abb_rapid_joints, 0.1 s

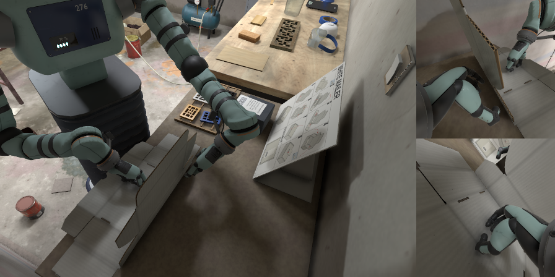R joints 12 15 -32 110 38 -84 32, 399 -63 -4, 1 1 -100, 85 53 1, 9, tips 12 23 86, 15 54 87, 5 37 61. L joints 53 15 -13 49 109 -116 1, 502 85 78, -53 -16 -83, -38 92 7, 40, tips 12 -3 98, 12 -76 99, 5 -37 63. Torso joints 325. Base. Camera 819 -175 665, -47 47 -75, 66 75 6
T_ROB_R: MoveAbsJ [12.2,14.9,-31.5,109.5,37.7,-84.1,32.2], vmax, fine, tool0;
T_ROB_R: g_MoveTo 9.2;
T_ROB_R: Set_thumb [12.3,23.4,86.4];
T_ROB_R: Set_index [15.2,53.7,87.4];
T_ROB_R: Set_middle [5.4,36.5,60.8];
T_ROB_L: MoveAbsJ [52.6,14.7,-13.3,49.0,109.2,-115.5,1.2], vmax, fine, tool0;
T_ROB_L: g_MoveTo 40.1;
T_ROB_L: Set_thumb [12.3,-3.3,97.5];
T_ROB_L: Set_index [12.4,-75.6,98.6];
T_ROB_L: Set_middle [5.1,-36.6,62.9];
Set_torso [325.3];
Set_base [0.0,0.0,0.0];

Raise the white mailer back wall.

T_ROB_R: MoveAbsJ [12.0,15.1,-32.0,107.7,36.7,-82.1,31.4], vmax, fine, tool0;
T_ROB_R: g_MoveTo 16.8;
T_ROB_R: Set_thumb [13.9,19.4,90.7];
T_ROB_R: Set_index [13.7,59.8,91.5];
T_ROB_R: Set_middle [5.4,36.6,61.0];
T_ROB_L: MoveAbsJ [52.1,16.4,-13.8,54.9,111.7,-117.8,6.3], vmax, fine, tool0;
T_ROB_L: g_MoveTo 40.4;
T_ROB_L: Set_thumb [12.6,-3.2,96.9];
T_ROB_L: Set_index [12.9,-75.3,98.6];
T_ROB_L: Set_middle [5.1,-36.7,62.2];
